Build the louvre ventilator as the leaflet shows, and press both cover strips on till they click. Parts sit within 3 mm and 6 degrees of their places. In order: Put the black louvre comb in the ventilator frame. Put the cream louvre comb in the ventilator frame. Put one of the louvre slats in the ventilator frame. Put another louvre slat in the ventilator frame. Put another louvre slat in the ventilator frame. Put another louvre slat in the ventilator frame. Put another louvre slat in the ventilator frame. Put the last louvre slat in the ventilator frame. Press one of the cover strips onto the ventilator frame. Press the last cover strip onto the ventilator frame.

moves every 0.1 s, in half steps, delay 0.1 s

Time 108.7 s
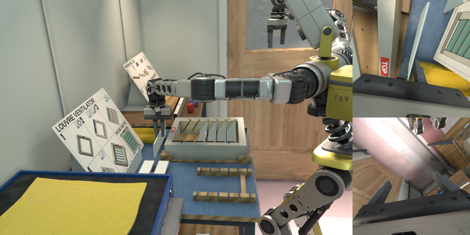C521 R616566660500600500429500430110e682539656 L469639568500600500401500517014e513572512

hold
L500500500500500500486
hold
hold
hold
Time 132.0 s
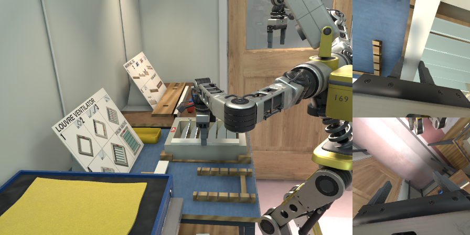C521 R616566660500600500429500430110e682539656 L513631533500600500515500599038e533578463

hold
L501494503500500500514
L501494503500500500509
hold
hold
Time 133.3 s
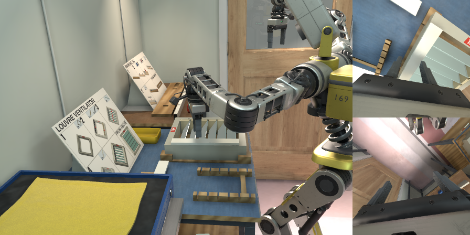C521 R616566660500600500429500430110e682539656 L506620528500600500487500599047e534578463

L464506477500462500500
L464506477500462500500
Re500500500 L464506477499462502500e501508498
L464506475499462502500
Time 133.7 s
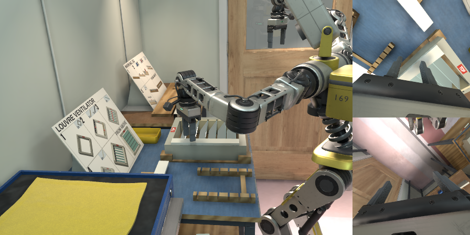C521 R616566660500600500429500430110e682539656 L498622523500600500459500591047e535579462

L464504477500460500500
L464506475500460500500
L464506477500462500500
L464504477500462500500
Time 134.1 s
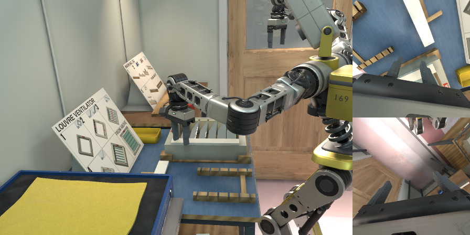C521 R616566660500600500429500430110e682539656 L490623518500600500434500575047e535579462

L464504477500462500500
L464506475499462502500
L462506474499462502500
L462504476500462500500
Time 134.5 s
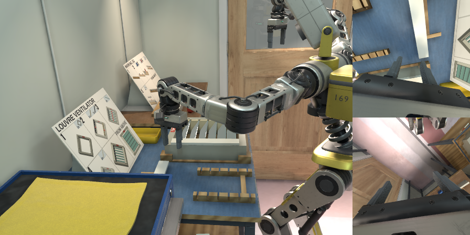C521 R616566660500600500429500430110e682539656 L482624512500600500416500554047e534579463

L464504477500462500500
L465506478500462500500
L467506478500464500500
L470504481499470502500
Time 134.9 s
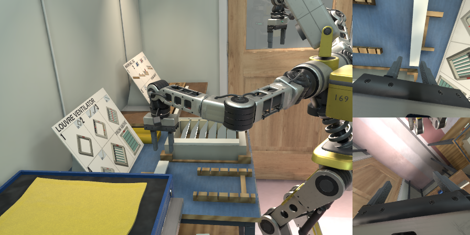C521 R616566660500600500429500430110e682539656 L474625507500600500404500527047e532577464

L479502487499480502500
L492500493500490500500
hold
hold
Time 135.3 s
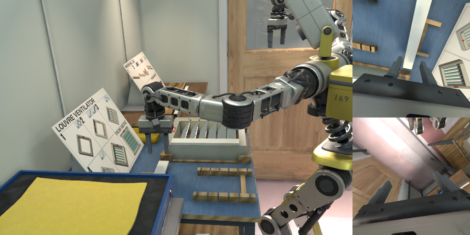C521 R616566660500600500429500430110e682539656 L471625505500600500401500515047e531577466

hold
hold
L496524480
L493548458
L491566440
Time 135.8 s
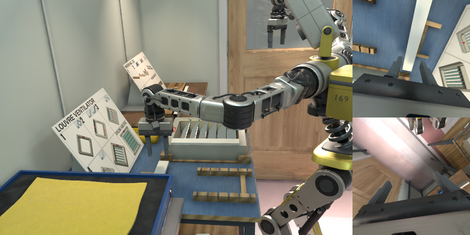C521 R616566660500600500429500430110e682539656 L470629502500600500401500515047e532577465

L491570440
L493566458
L496552482
L499528497
